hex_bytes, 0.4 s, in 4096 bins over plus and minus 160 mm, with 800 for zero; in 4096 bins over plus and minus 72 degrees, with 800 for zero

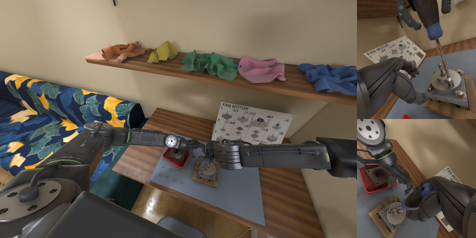R 141 500 260, -1 100 -3, 6 3 100, 38, tips 13 14 104, 20 65 106, 5 64 105, -8 35 51, -18 33 47. L 113 614 328, 42 89 -19, -87 33 -36, 49, tips 13 -8 104, 20 -70 106, 5 -70 105, -8 -34 55, -18 -33 50. Base. Camera 753, 0 71 70, 100 0 0

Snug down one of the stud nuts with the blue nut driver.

8188027C77E57F48008688008008008008008008008008008017FA82B7FB7F5818800800800800800800629800800800800800800800800800800800800800800800800800800
